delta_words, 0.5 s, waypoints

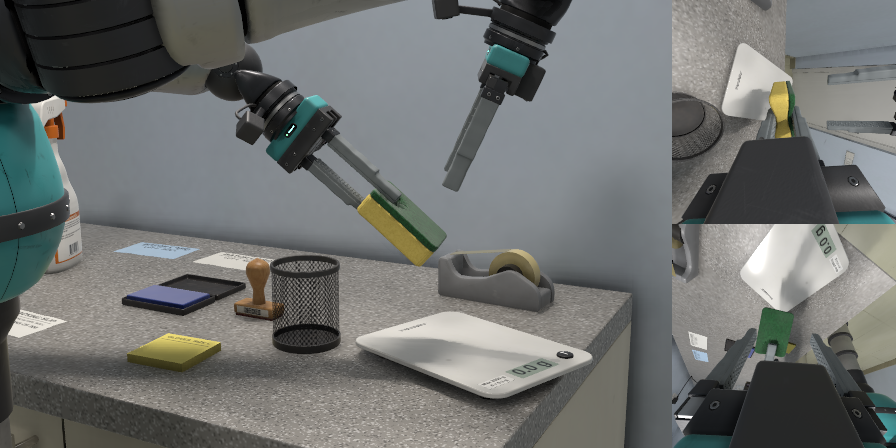R 125 147 944, -39 92 8, -14 3 -99, 80. L 48 188 979, 73 64 -22, 61 -77 -21, 22. Camera 362, 0 21 98, 100 1 0

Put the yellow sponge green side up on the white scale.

R right 2 down 6 away 12 tipnear 1 cw 7 tipleft 2 L right 23 down 9 near 8 tipnear 5 ccw 3 tipright 13 close 1
